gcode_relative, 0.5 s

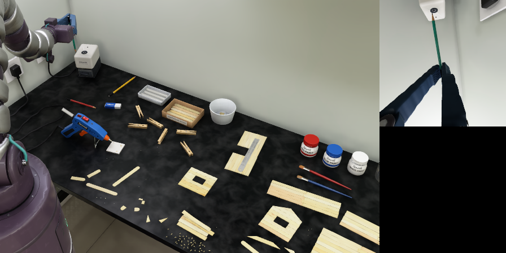R 223 810 1044, 39 91 -17, -92 39 -2, 5. Camera 304 -721 1807, 18 72 -67, 97 -25 0

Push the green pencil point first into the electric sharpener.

G91 G1 X5.2 Y23.8 Z-9.0 A0.0 B0.0 C0.0 S0.4
